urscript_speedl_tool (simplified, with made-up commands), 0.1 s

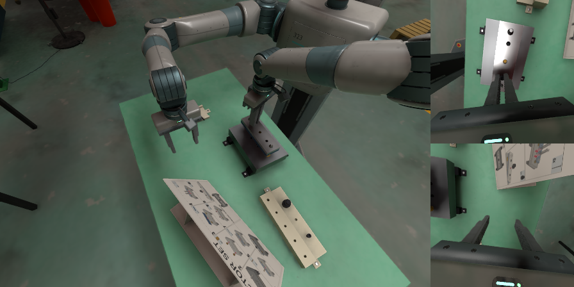R -112 557 352, 0 100 0, -90 0 -45, 72. L 147 595 479, 0 100 0, -71 0 -71, 10. Base. Camera 741, -1 84 54, 100 1 0

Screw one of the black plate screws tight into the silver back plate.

right: speedl(in_tool([0.000, 0.000, 0.000, 0.00, 0.00, 0.00]), a=5)
right: rq_move(112)
left: speedl(in_tool([0.000, 0.000, 0.000, -0.01, 0.00, 1.93]), a=5)
left: rq_move(254)
set_base([0.000, 0.000, 0.00])
